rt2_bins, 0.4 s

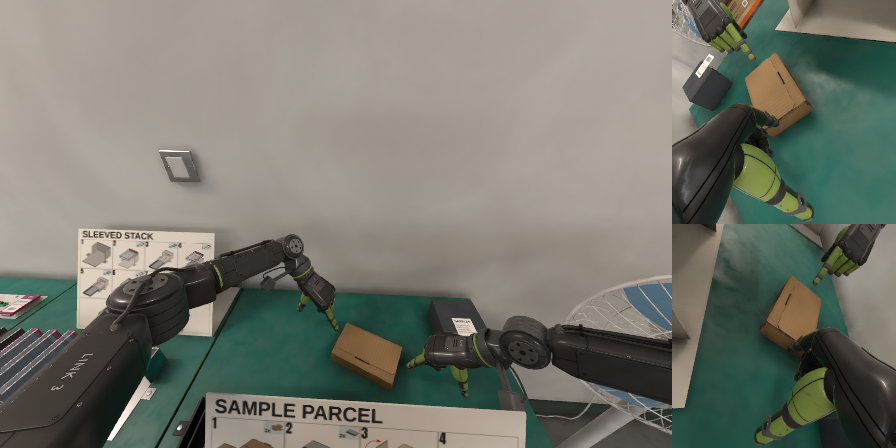R 388 -222 55, -1 -2 -100, 47 88 -2, 72, tips 15 -12 123, 16 106 123, 6 44 74, -10 41 66, -22 39 59. L 535 63 65, 4 7 -100, 44 89 8, 73, tips 15 12 123, 15 -109 122, 6 -43 74, -10 -40 66, -21 -39 60. Base. Camera 115 1 620, 86 2 -51, 2 -100 0

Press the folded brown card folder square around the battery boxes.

0 121 121 134 136 124 118 65 128 128 128 128 127 128 128 128 128 128 128 128 128 128 128 129 125 143 131 127 129 65 128 128 128 128 131 129 128 128 128 128 128 128 128 128 128 128 128 128
